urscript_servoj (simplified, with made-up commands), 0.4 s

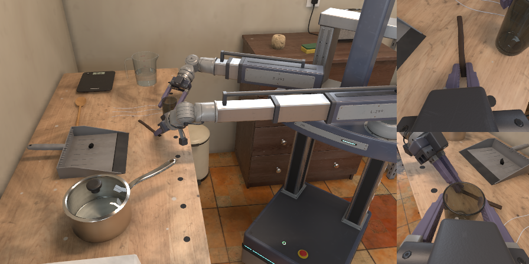R joints 69 34 34 63 -81 -89, 427 -568 74, 88 17 -45, 21 -97 6, 60. L joints -47 164 172 39 -65 -62, 522 -537 14, -13 -70 -70, -98 17 0, 11. Torso joints 573. Camera 1253 237 757, -64 -51 -58, -62 79 0
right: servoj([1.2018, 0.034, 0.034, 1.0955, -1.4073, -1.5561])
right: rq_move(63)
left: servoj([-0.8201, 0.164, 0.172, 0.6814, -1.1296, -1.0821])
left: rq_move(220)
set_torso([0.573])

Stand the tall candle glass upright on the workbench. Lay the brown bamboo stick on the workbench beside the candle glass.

right: servoj([1.2016, 0.034, 0.034, 1.0958, -1.4076, -1.5550])
right: rq_move(0)
left: servoj([-0.8223, 0.165, 0.173, 0.6720, -1.1278, -1.0807])
left: rq_move(144)
